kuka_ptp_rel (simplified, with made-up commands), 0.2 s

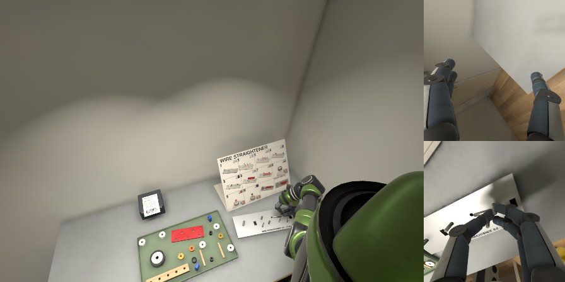R joints 60 28 51 37 -94 67, 391 -637 856, 0 -1 -100, -64 -77 1, 0, tips 0 -8 145, 12 9 146, -12 3 145. L joints 10 -25 138 0 -105 0, 401 276 1037, 73 13 -67, -66 -12 -74, 126, tips 0 75 145, 12 -74 147, -12 -74 147. Torso joints 755. Base. Camera 106 -46 1771, 67 -39 -63, -51 -86 0

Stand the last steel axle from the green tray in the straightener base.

R: PTP_REL {A1 -0.04, A2 0.19, A3 -0.86, A4 -0.02, A5 0.55, A6 -0.37}
